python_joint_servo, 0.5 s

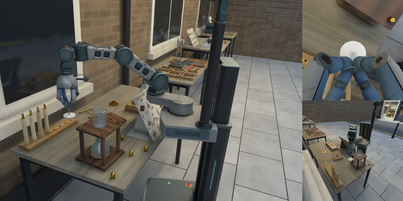R joints 19 -48 46 48 1 86 -26, 657 191 296, 0 0 -100, 59 81 0, 9, tips 0 -14 158, 14 0 158, 0 14 157, -14 0 158. Torso joints 594. Base. Camera 148 1345 835, 6 -92 -39, -99 -9 6
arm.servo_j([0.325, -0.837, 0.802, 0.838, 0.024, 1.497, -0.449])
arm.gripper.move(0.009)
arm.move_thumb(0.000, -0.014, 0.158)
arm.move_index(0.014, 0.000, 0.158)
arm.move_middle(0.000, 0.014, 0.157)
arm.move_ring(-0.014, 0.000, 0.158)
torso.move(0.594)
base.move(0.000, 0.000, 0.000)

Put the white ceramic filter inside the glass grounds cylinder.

arm.servo_j([0.339, -0.971, 0.465, 1.118, -0.058, 1.561, -0.442])
arm.gripper.move(0.000)
arm.move_thumb(0.000, -0.007, 0.154)
arm.move_index(0.003, 0.000, 0.153)
arm.move_middle(0.000, 0.006, 0.153)
arm.move_ring(-0.003, 0.000, 0.152)
torso.move(0.595)
base.move(0.000, 0.000, 0.001)
